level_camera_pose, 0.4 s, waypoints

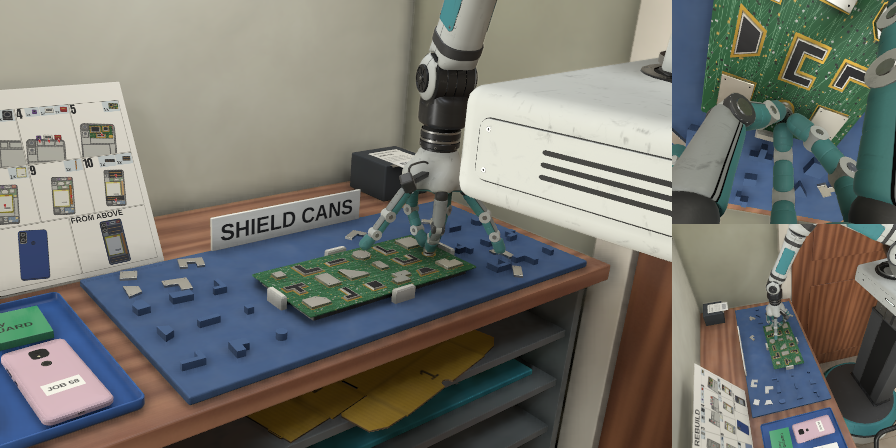R 166 426 1060, 0 100 0, -7 0 100, 6, tips 0 -11 146, 104 -34 137, 7 8 145, -8 9 146, -101 -33 138. Base. Camera 474, 2 36 93, 100 -5 0
R541606515500600500493500600006t500500500i500500500m500500500r500500500l500500500 B500500500

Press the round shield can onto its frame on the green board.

R541610515500600500492500600003t500501499i502499499m499500499r502499499
